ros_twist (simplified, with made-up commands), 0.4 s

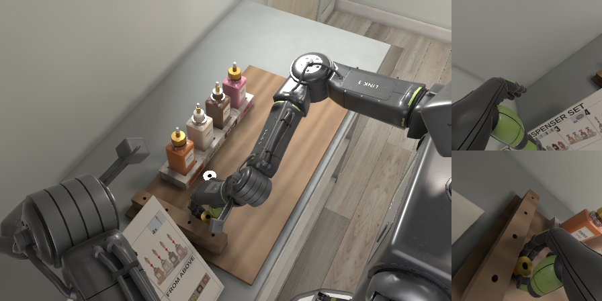R 457 44 31, 0 0 -100, 100 -4 0, 31, tips 15 24 124, 24 70 125, 6 70 125, -10 40 66, -22 39 59. L 467 355 411, 0 0 -100, -100 0 0, 96, tips 15 12 123, 21 -106 124, 4 -106 125, -13 -107 122, -28 -104 102. Base. Camera 158 455 920, 32 -54 -78, -86 -51 -1

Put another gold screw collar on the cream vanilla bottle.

right_twist: {linear: {x: -0.001, y: 0.001, z: 0.004}, angular: {x: 0.00, y: 0.00, z: 0.00}}
right_gripper: {position: 0.014}
right_thumb: {thumb_x: 0.003, thumb_y: 0.032, thumb_z: -0.007}
right_index: {index_x: -0.003, index_y: -0.019, index_z: -0.004}
right_middle: {middle_x: 0.000, middle_y: -0.020, middle_z: -0.006}
right_ring: {ring_x: 0.000, ring_y: 0.000, ring_z: -0.013}
right_little: {little_x: 0.002, little_y: 0.003, little_z: -0.007}
left_twist: {linear: {x: 0.000, y: 0.000, z: 0.000}, angular: {x: 0.00, y: 0.00, z: 0.00}}
left_gripper: {position: 0.096}
left_thumb: {thumb_x: 0.000, thumb_y: 0.000, thumb_z: 0.000}
left_index: {index_x: 0.000, index_y: 0.000, index_z: 0.000}
left_middle: {middle_x: 0.000, middle_y: 0.000, middle_z: 0.000}
left_ring: {ring_x: 0.000, ring_y: 0.000, ring_z: 0.000}
left_little: {little_x: 0.000, little_y: 0.000, little_z: 0.000}
cmd_vel: {linear: {x: 0.000, y: 0.000}, angular: {z: 0.000}}
